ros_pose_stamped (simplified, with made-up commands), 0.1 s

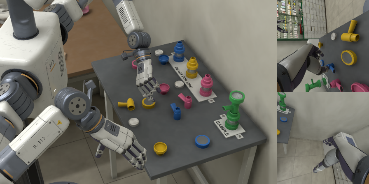R 400 -331 319, 0 0 -100, 100 0 0, 96, tips 15 -12 123, 21 106 124, 4 106 125, -13 107 122, -28 104 102. L 441 188 91, 62 -16 -77, 28 96 3, 26, tips 15 -18 125, 15 -75 125, 6 -43 74, -10 -40 66, -21 -39 60. Base. Camera 561 -1046 1186, -11 74 -66, 99 14 -1
right_pose: {position: {x: 0.4004, y: -0.3306, z: 0.3187}, orientation: {x: -0.707, y: -0.707, z: 0.000, w: 0.000}}
right_gripper: {position: 0.0960}
right_thumb: {thumb_x: 0.0149, thumb_y: -0.0120, thumb_z: 0.1231}
right_index: {index_x: 0.0211, index_y: 0.1056, index_z: 0.1242}
right_middle: {middle_x: 0.0039, middle_y: 0.1063, middle_z: 0.1253}
right_ring: {ring_x: -0.0125, ring_y: 0.1067, ring_z: 0.1216}
right_little: {little_x: -0.0281, little_y: 0.1044, little_z: 0.1022}
left_pose: {position: {x: 0.4407, y: 0.1876, z: 0.0908}, orientation: {x: 0.140, y: 0.929, z: -0.033, w: 0.340}}
left_gripper: {position: 0.0259}
left_thumb: {thumb_x: 0.0152, thumb_y: -0.0184, thumb_z: 0.1247}
left_index: {index_x: 0.0151, index_y: -0.0752, index_z: 0.1254}
left_middle: {middle_x: 0.0061, middle_y: -0.0435, middle_z: 0.0737}
left_ring: {ring_x: -0.0098, ring_y: -0.0402, ring_z: 0.0659}
left_little: {little_x: -0.0215, little_y: -0.0389, little_z: 0.0597}
base: {forward: 0.0000, left: 0.0000, turn_left: 0.000}

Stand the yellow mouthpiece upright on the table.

right_pose: {position: {x: 0.3998, y: -0.3299, z: 0.3188}, orientation: {x: -0.707, y: -0.707, z: 0.000, w: 0.000}}
left_pose: {position: {x: 0.4314, y: 0.1901, z: 0.0905}, orientation: {x: 0.181, y: 0.926, z: -0.048, w: 0.327}}
left_gripper: {position: 0.0264}
left_thumb: {thumb_x: 0.0153, thumb_y: -0.0185, thumb_z: 0.1248}
left_index: {index_x: 0.0151, index_y: -0.0751, index_z: 0.1254}
left_middle: {middle_x: 0.0058, middle_y: -0.0435, middle_z: 0.0736}
left_ring: {ring_x: -0.0099, ring_y: -0.0396, ring_z: 0.0662}
left_little: {little_x: -0.0212, little_y: -0.0388, little_z: 0.0597}
